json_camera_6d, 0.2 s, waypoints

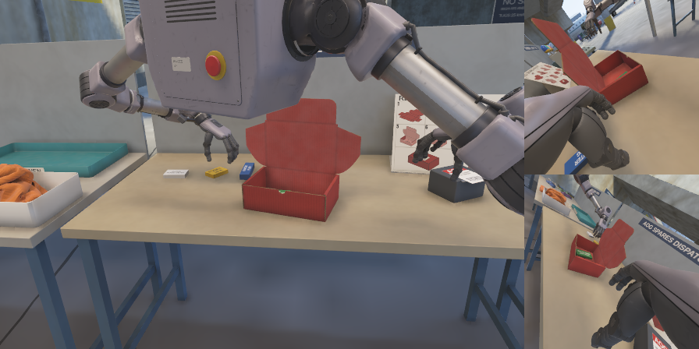R 424 -19 910, -11 84 54, -59 -49 64, 83, tips 15 -2 125, 25 96 125, 5 96 125, -15 96 122, -38 93 107. L -147 -55 1295, 5 95 30, -94 -6 35, 66, tips 15 -6 124, 24 -87 126, 5 -87 125, -14 -88 122, -37 -88 109. Base. Camera 520, -4 -93 -37
{"right": {"position": [0.424, -0.019, 0.910], "rotation": [-0.801, 0.249, -0.544, -0.589, -0.489, 0.644], "gripper": 0.083, "thumb": [0.015, -0.002, 0.125], "index": [0.025, 0.096, 0.125], "middle": [0.005, 0.096, 0.125], "ring": [-0.015, 0.096, 0.122], "little": [-0.038, 0.093, 0.107]}, "left": {"position": [-0.147, -0.055, 1.295], "rotation": [-0.350, 0.300, -0.888, -0.936, -0.065, 0.347], "gripper": 0.066, "thumb": [0.015, -0.006, 0.124], "index": [0.024, -0.087, 0.126], "middle": [0.005, -0.087, 0.125], "ring": [-0.014, -0.088, 0.122], "little": [-0.037, -0.088, 0.109]}, "base": [0.000, 0.000, 0.000]}

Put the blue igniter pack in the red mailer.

{"right": {"position": [0.425, -0.019, 0.910], "rotation": [-0.801, 0.249, -0.544, -0.589, -0.488, 0.644], "gripper": 0.083, "thumb": [0.015, -0.002, 0.125], "index": [0.025, 0.096, 0.125], "middle": [0.005, 0.096, 0.125], "ring": [-0.015, 0.096, 0.122], "little": [-0.038, 0.095, 0.107]}, "left": {"position": [-0.127, -0.070, 1.342], "rotation": [-0.257, 0.309, -0.916, -0.966, -0.048, 0.255], "gripper": 0.066, "thumb": [0.015, -0.006, 0.124], "index": [0.024, -0.087, 0.125], "middle": [0.005, -0.086, 0.125], "ring": [-0.015, -0.088, 0.122], "little": [-0.037, -0.087, 0.109]}, "base": [0.000, 0.000, 0.000]}
